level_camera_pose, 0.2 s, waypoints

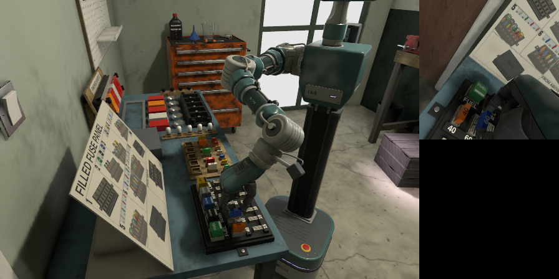R 63 477 470, -1 100 0, -97 -1 -23, 13, tips 15 27 124, 15 65 125, 7 45 63, -10 43 56, -22 42 50. Camera 556, 0 51 86, 100 0 0
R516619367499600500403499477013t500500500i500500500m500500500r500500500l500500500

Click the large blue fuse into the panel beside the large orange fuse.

R516619368499600500403499477000t502522493i504480493l501499500
